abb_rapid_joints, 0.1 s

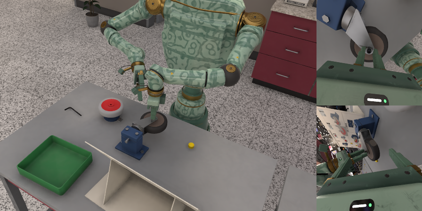R joints 22 59 -57 135 15 -45 -29, 399 -132 154, 70 53 -48, -38 -29 -88, 110. L joints 75 3 -83 72 105 -109 -149, 479 -25 128, 1 0 -100, -95 -31 0, 22. Torso joints 415. Base. Camera 1342 374 966, -71 -31 -64, -44 89 6
T_ROB_R: MoveAbsJ [22.2,58.9,-56.9,135.1,15.0,-45.4,-28.6], vmax, fine, tool0;
T_ROB_R: g_MoveTo 110.0;
T_ROB_L: MoveAbsJ [75.1,3.5,-82.9,72.1,105.0,-108.6,-149.3], vmax, fine, tool0;
T_ROB_L: g_MoveTo 22.4;
Set_torso [414.8];
Set_base [0.0,0.0,0.0];

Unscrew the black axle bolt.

T_ROB_L: MoveAbsJ [74.5,3.4,-82.1,72.4,104.2,-109.4,-158.9], vmax, fine, tool0;
Set_base [0.2,0.1,0.0];
